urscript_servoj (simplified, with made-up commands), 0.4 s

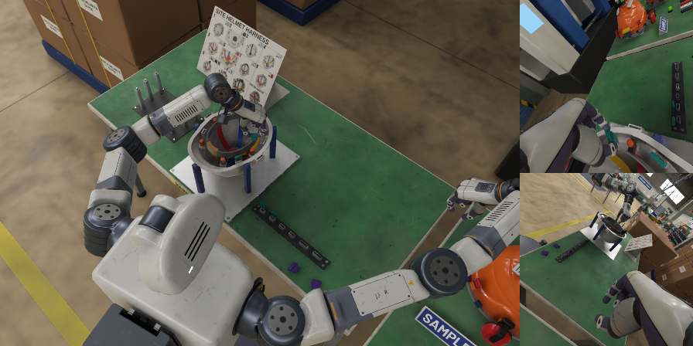R joints 94 48 -80 25 117 -104 -96, 600 -499 1093, 0 0 -100, 17 99 0, 11, tips 15 28 125, 16 65 125, 6 44 74, -10 41 66, -22 39 59. L joints 65 37 -53 83 82 -74 -25, 628 151 1019, 0 -1 -100, -49 87 0, 10, tips 15 -29 124, 15 -63 125, 7 -45 62, -10 -42 56, -22 -41 51. Torso joints 728. Base. Camera -155 -296 2113, 49 27 -83, 48 -88 0
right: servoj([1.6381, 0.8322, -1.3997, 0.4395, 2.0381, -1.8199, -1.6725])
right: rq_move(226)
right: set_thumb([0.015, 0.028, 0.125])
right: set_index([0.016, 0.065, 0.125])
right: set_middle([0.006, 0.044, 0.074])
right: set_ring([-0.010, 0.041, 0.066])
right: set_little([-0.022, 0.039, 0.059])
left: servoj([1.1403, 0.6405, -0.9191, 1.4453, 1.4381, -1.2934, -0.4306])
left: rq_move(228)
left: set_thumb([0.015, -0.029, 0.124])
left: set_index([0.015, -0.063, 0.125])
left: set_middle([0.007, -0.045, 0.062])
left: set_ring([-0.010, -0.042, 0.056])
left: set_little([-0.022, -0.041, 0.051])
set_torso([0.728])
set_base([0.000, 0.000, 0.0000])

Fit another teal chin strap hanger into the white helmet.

right: servoj([1.6382, 0.8300, -1.4002, 0.4351, 2.0375, -1.8211, -1.6745])
right: rq_move(224)
right: set_index([0.015, 0.066, 0.125])
left: servoj([1.1933, 0.6667, -0.8706, 1.2045, 1.4306, -1.2985, -0.5116])
left: rq_move(255)
left: set_thumb([0.016, -0.043, 0.120])
left: set_index([0.017, -0.050, 0.121])
left: set_ring([-0.010, -0.042, 0.057])
left: set_little([-0.021, -0.041, 0.051])
set_base([0.000, 0.000, -0.0001])
